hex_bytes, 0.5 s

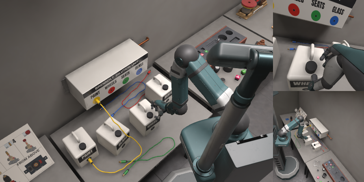R 104 1287 822, -41 91 -12, -27 0 96, 32, tips 16 14 109, 16 80 109, 7 44 74. Base. Camera 1469, 0 79 61, 100 0 0

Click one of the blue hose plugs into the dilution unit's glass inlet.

88F7BE7538487E67FECAB80D8687EA8117987F0800800800800800800
